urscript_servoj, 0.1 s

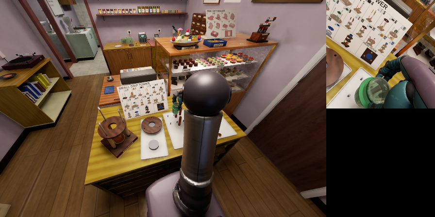R joints 9 20 -21 102 51 40 -66, 542 -140 246, -1 10 -100, 100 10 0, 44, tips 15 15 124, 24 75 125, 6 74 125, -10 43 56, -22 42 51. Torso joints 704. Base. Camera 20 128 774, 68 -22 -70, -30 -95 0
servoj([0.1644, 0.3520, -0.3666, 1.7748, 0.8926, 0.7015, -1.1498])
rq_move(138)
set_thumb([0.015, 0.015, 0.124])
set_index([0.024, 0.075, 0.125])
set_middle([0.006, 0.074, 0.125])
set_ring([-0.010, 0.043, 0.056])
set_little([-0.022, 0.042, 0.051])
set_torso([0.704])
set_base([0.000, 0.000, 0.0000])

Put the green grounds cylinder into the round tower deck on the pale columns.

servoj([0.0083, 0.2109, -0.3758, 1.8607, 0.7416, 0.6464, -0.9244])
rq_move(177)
set_thumb([0.016, 0.034, 0.121])
set_index([0.023, 0.064, 0.123])
set_middle([0.006, 0.065, 0.122])
set_ring([-0.010, 0.043, 0.055])
set_little([-0.021, 0.042, 0.051])
